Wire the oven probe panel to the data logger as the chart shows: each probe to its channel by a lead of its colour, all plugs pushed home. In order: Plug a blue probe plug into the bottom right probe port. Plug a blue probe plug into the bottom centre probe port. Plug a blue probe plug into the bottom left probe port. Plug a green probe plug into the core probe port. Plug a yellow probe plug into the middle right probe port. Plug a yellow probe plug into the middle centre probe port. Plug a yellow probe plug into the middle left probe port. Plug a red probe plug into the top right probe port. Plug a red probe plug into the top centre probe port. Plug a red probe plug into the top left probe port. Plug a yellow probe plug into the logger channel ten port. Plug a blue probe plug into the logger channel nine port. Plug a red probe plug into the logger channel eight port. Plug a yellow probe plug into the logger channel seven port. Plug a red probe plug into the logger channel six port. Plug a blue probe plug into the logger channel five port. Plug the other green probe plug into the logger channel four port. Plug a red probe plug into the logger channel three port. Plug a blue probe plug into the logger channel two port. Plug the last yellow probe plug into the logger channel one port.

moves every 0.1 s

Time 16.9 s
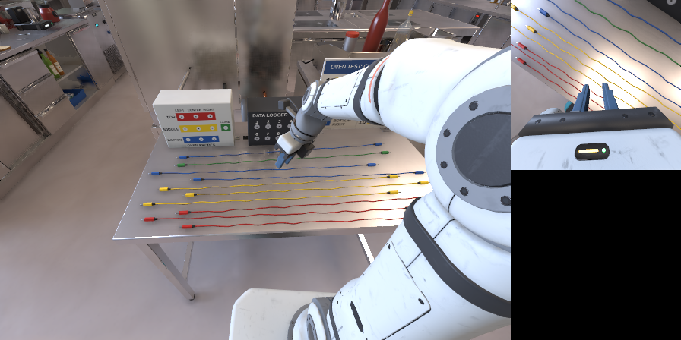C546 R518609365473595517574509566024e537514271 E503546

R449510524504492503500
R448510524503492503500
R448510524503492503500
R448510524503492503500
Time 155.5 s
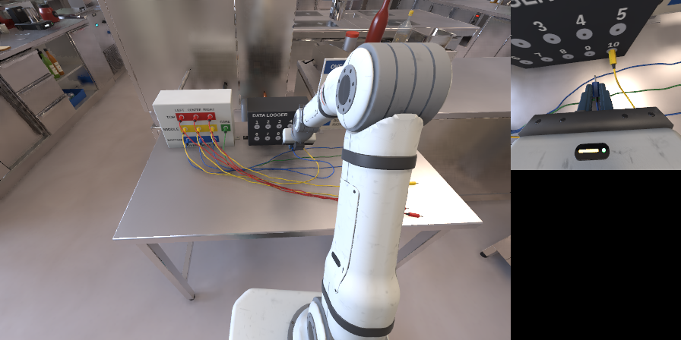C546 R539636417499586551600500501013e538527311 E503546

R495508525500495500500
R498504521
R500501515
R500499507
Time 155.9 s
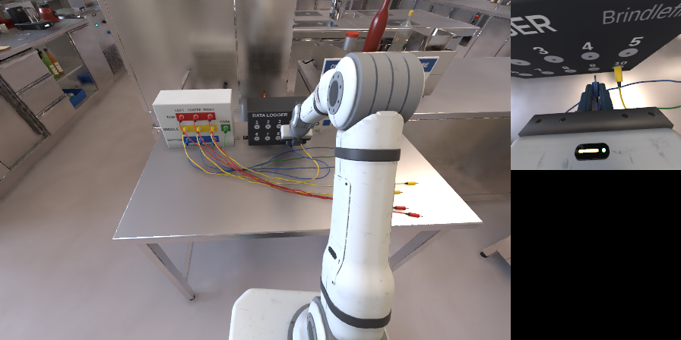C546 R539638425498586551600500504013e538532319 E503546

hold
hold
R500500500
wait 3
R500499503
R499499507
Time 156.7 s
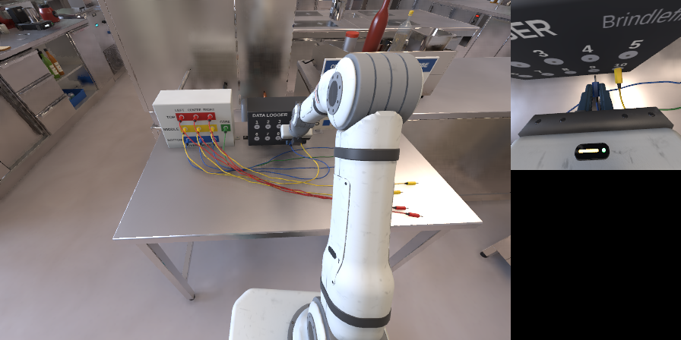C546 R539637426498586551600500504013e538532320 E503546

R499500509
R499500509
R500499510
R500500512501500500500
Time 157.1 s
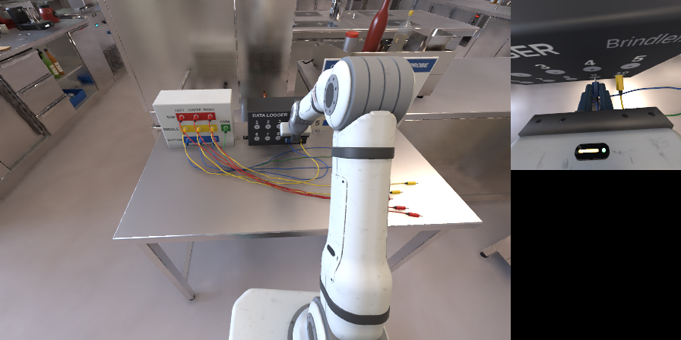C546 R538637429498586551600500504013e538534322 E503546

R500500512
R500500513
R500500512
hold
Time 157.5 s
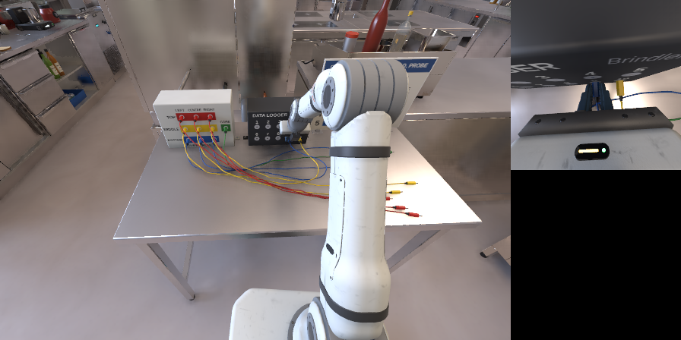C546 R538638432497587550600500504013e538535325 E503546

hold
R501500504
R501500500
R501500499
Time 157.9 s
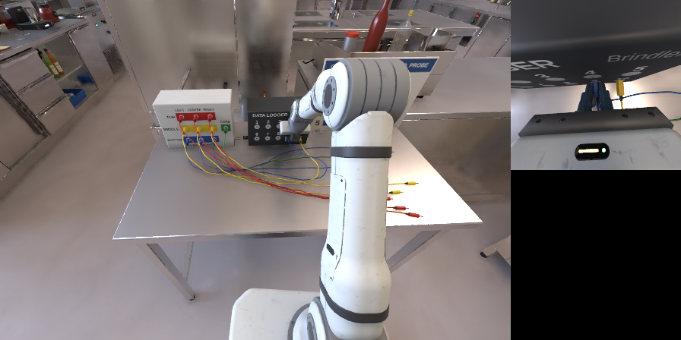C546 R538638431497586551600500504013e538535323 E503546

hold
hold
R501499500500500500512
R501499501
hold
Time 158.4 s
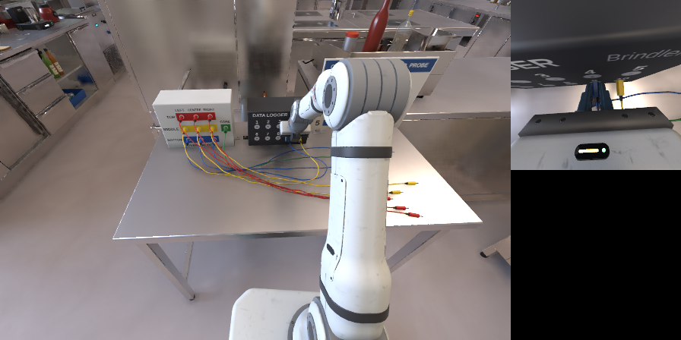C546 R538638431497586551600501505013e538535323 E503546

hold
hold
hold
hold
hold
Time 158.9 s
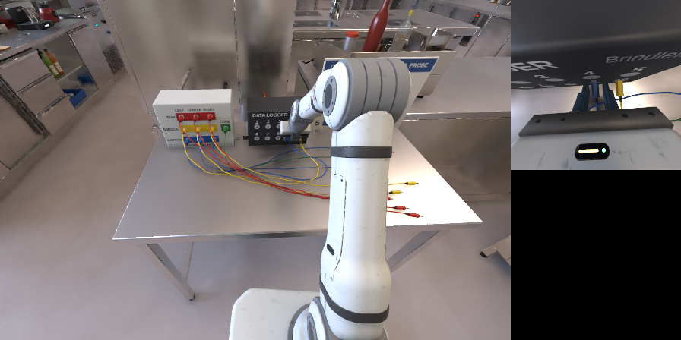C546 R538637431497586551600500504025e538535323 E503546

R501493490
R504486480500501500500
R512484475500506500500
R520489475500512500500
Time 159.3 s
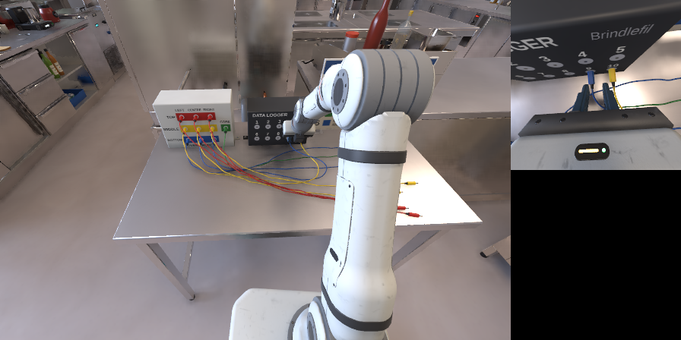C546 R542632423500586552600500498025e539530317 E503546

R527493474500516500500
R531493473500518500500
R532493472499519500500
R532494473499519500500
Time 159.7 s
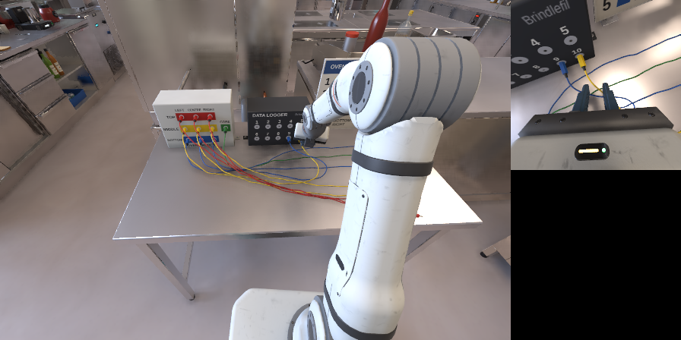C546 R554630411514586549596501472025e540525307 E503546

R532494473500519500500
R532494472500519500500
R532494471499519500500
R532494472499519500500
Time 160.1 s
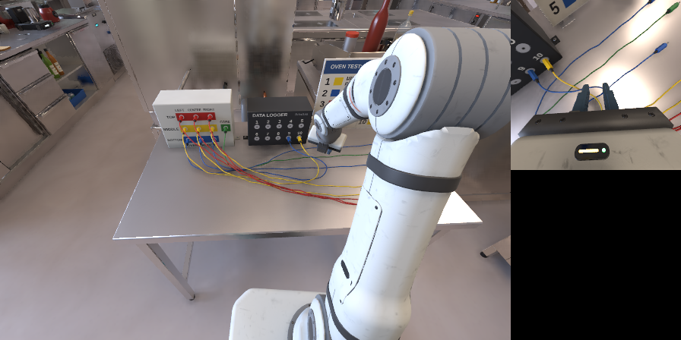C546 R568627399526586543585501447025e542521299 E503546

R532496472500519500500
R531497472500519499500
R531498471499519499500
R531498471499519500500
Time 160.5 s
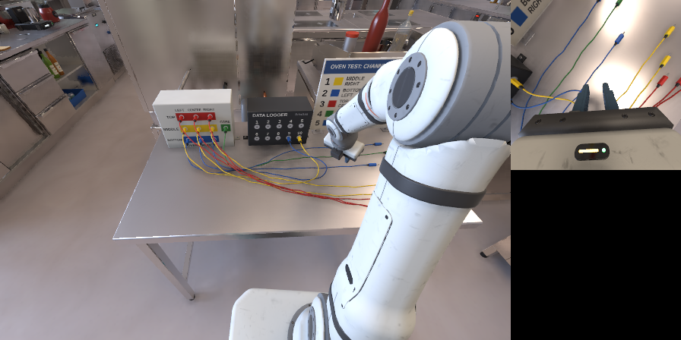C546 R581626386538586534566500425025e544519293 E503546

R531499471500519500500
R531499471500518500500
R530501471500518500500
R531501471499519500500
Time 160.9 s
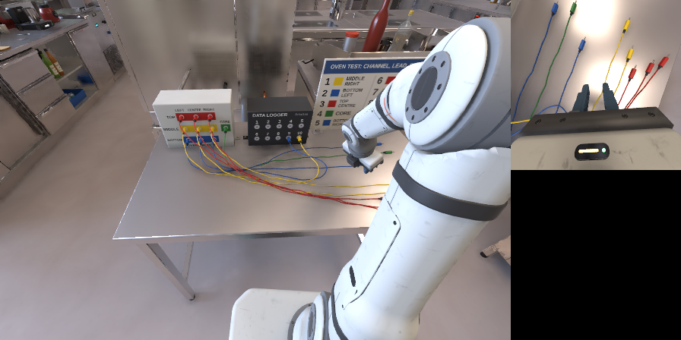C546 R594626373545586523543501410025e546518289 E503546

R531502471499519500500
R530503471500519500500
R530504471500519499500
R530504471499518499500
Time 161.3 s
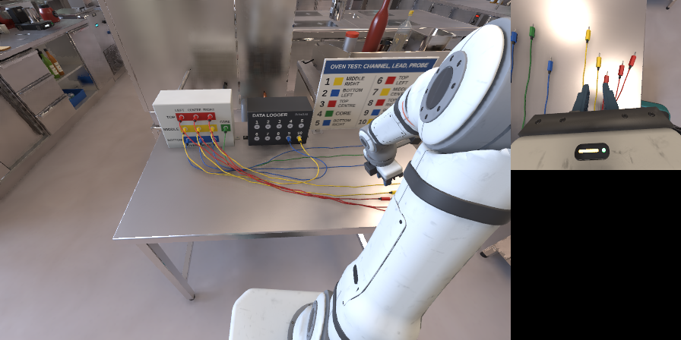C546 R608627360550586509517501401025e548518288 E503546

R529504471499518500500
R529504471500519500500
R528504472500519500500
R526505474500518500500
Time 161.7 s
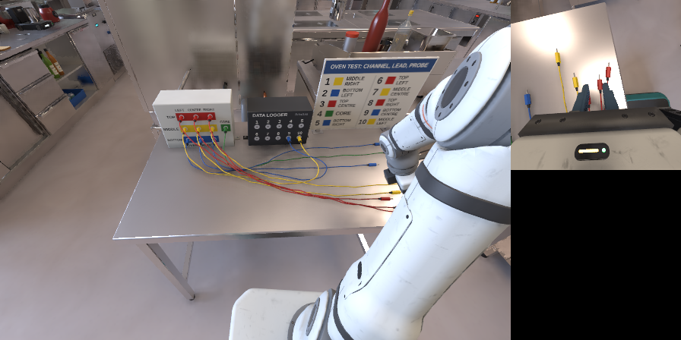C546 R620629348550586495489501401025e553519288 E503546

R522507478500516500500
R518510482499513500500
R513514489499511499500
R508516495500509499500
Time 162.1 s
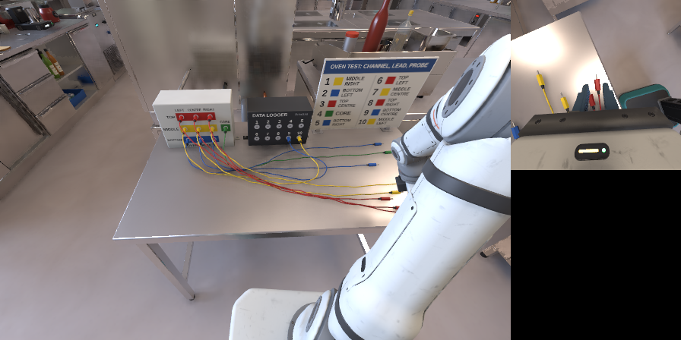C546 R626634341548586485470500405025e558521292 E503546

R503510498
R501503499500501500500
hold
hold
hold
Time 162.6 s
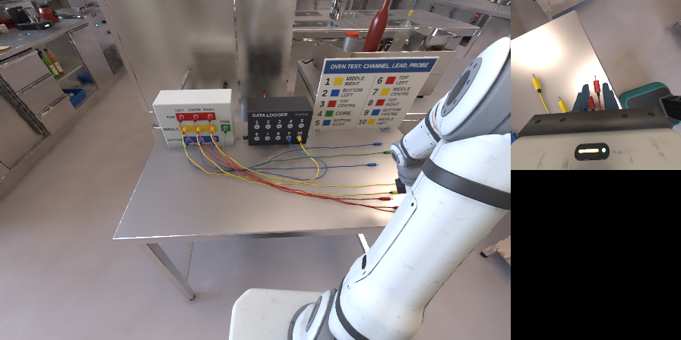C546 R627636341548586484468500405025e559522294 E503546

R502506499500497500495
R504513498500494500500
R504516497500494500500
R503515498500495500500
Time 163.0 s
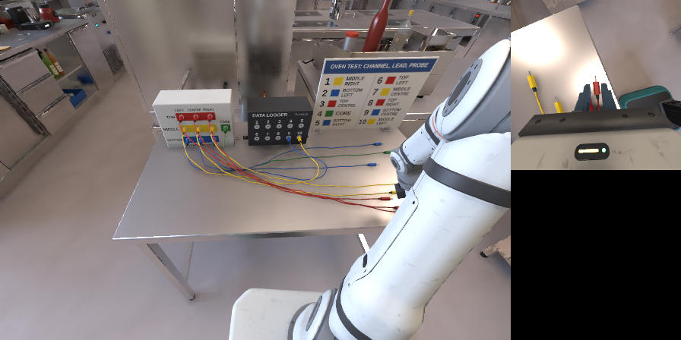C546 R628641340549586487474500403020e561523295 E503546

R502514499
R501513499
R500509499
R500505500
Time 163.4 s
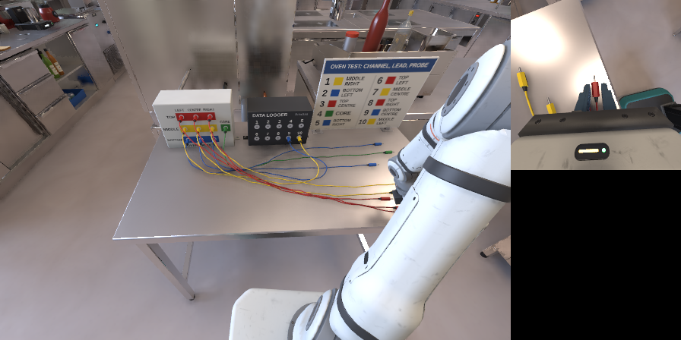C546 R629646340549586488476500403020e563524297 E503546

R500503500500500500481
hold
hold
hold
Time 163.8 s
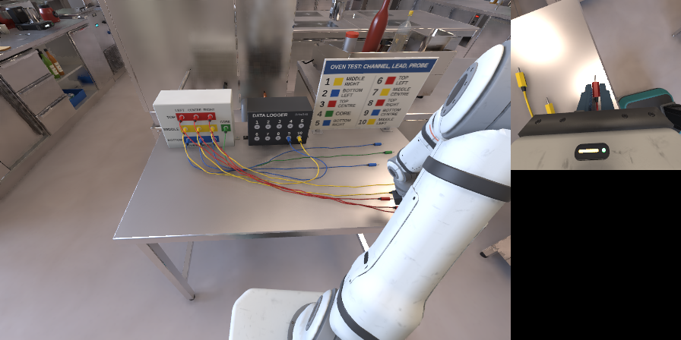C546 R629646340550586488476500403013e564524298 E503546

hold
hold
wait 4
R497490503501497500500
R492479506501493500500
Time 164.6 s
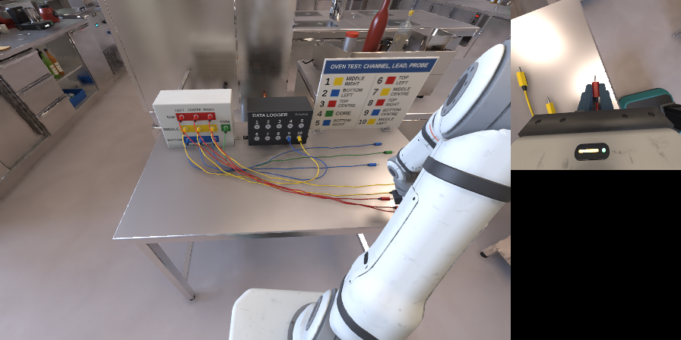C546 R628644340550586489478500403013e562524296 E503546

R482474511500489500500
R474476518500485500500
R468479524500483500500
R464480526500482500500
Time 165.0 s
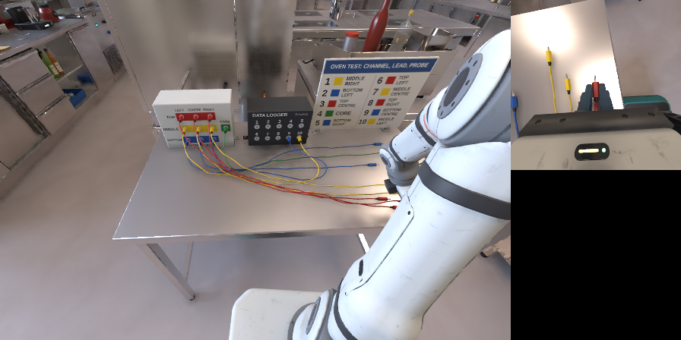C546 R618634347551586499498500400013e553519289 E503546

R462480527500481501500
R462481528500480501500
R462481528500481500500
R462482528500481500500
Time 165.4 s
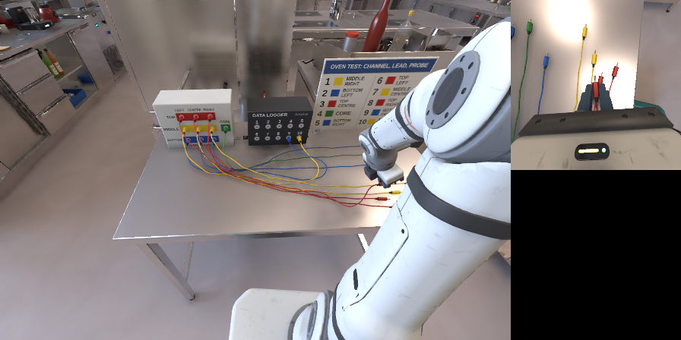C546 R602626360550586513526500404013e546517284 E503546

R461485528500481501500
R461488527501481501500
R461491527501480500500
R462494527500480500500
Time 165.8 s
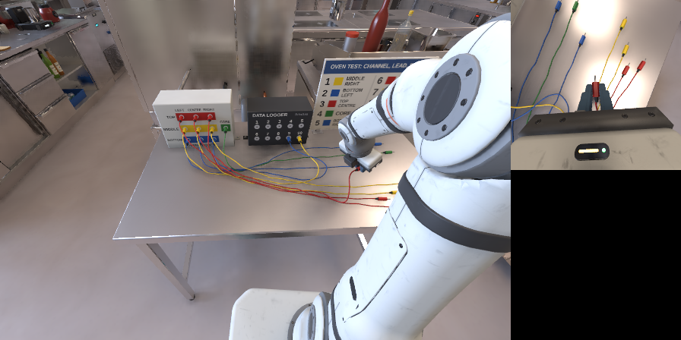C546 R585620372544586527553500415013e542516281 E503546

R461497528500481501500
R461500527500481501500
R461503527501481500500
R461506527501481500500
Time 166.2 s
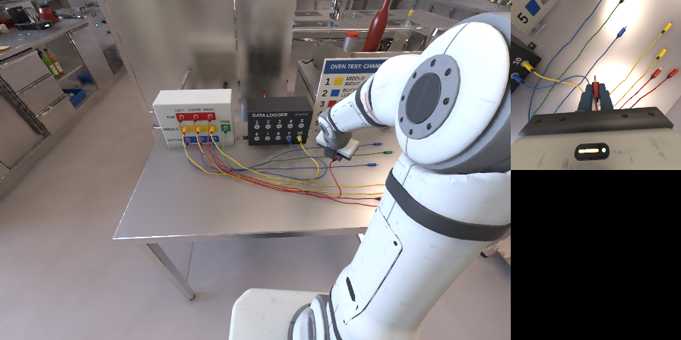C546 R569620384534586538575500433013e540517284 E503546

R460510527500480501500
R460513526500480501500
R460514526500481500500
R460516526500481500500
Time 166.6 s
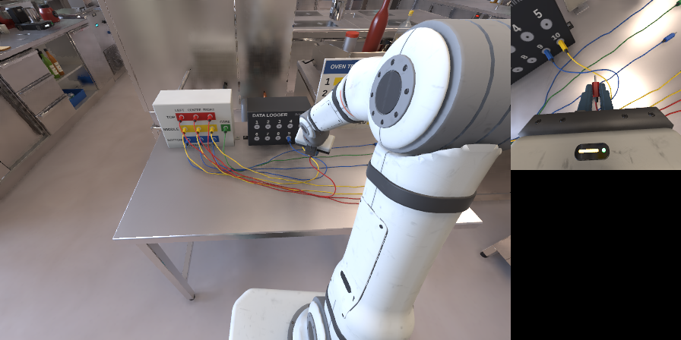C546 R551625395522586546591500458013e538519293 E503546

R460516526500481500500
R461516526501481501500
R464515525501481501500
R468514525500482500500
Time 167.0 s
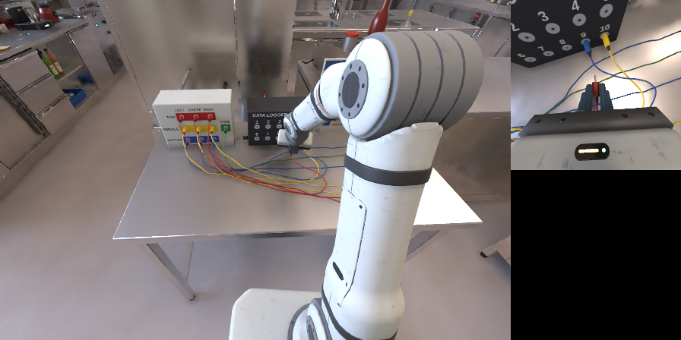C546 R535632407508586551599500485013e535523304 E503546

R476512525500486500500
R484511526500491501500
R492509526501493501500
R496507525501495500500
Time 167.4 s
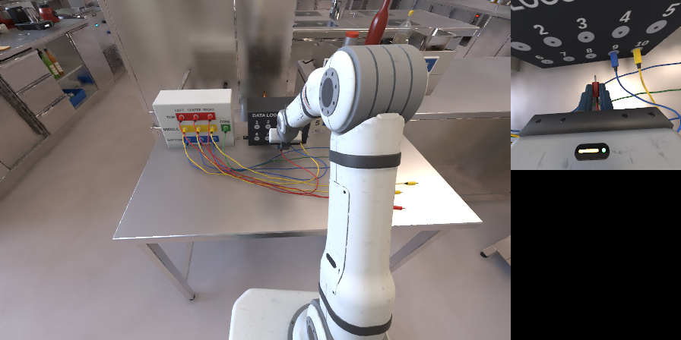C546 R528636418499586551600500501013e533529314 E503546

R499504521500497500500
R499501515
R500500507
R500499502
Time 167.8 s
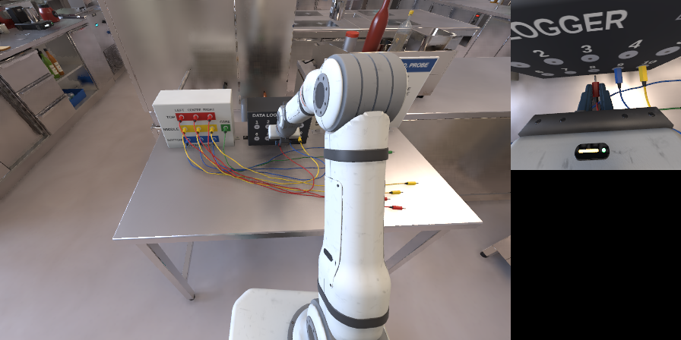C546 R527638425498586551600500504013e533532319 E503546

hold
hold
hold
R500499503
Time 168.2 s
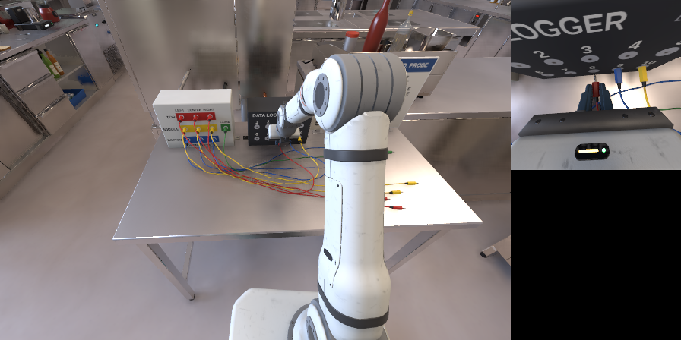C546 R527637425498586551600500504013e533532319 E503546

R500499507
R500500509
R500500509
R499499510
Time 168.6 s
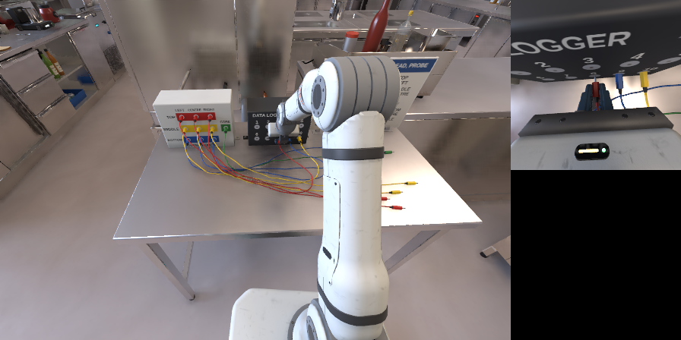C546 R527637429498586550600500504013e534534322 E503546

R500499513
R501500512
R501500513
R501500512
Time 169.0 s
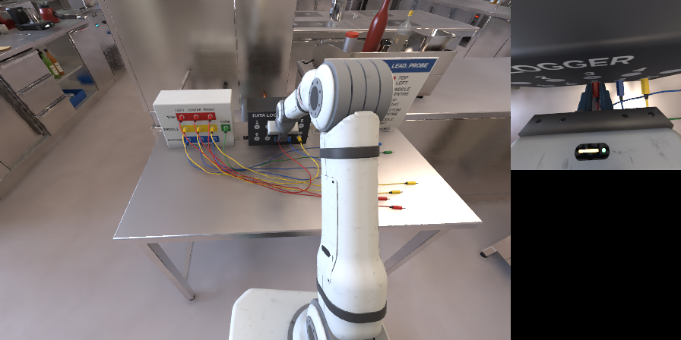C546 R527637431498587550600501504013e533535324 E503546

hold
hold
R501499504
R502499500
hold
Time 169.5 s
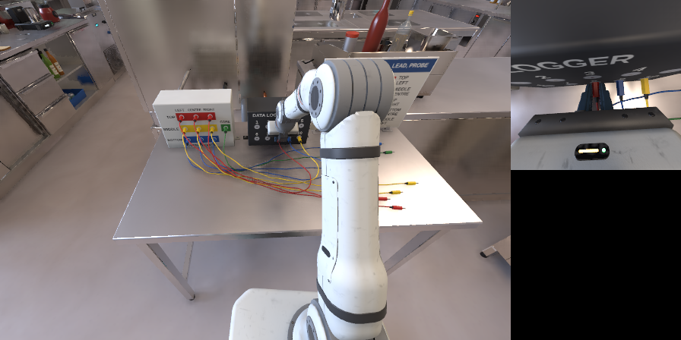C546 R527637431498586550600501504013e533535323 E503546

hold
R501499501501501500512
hold
hold
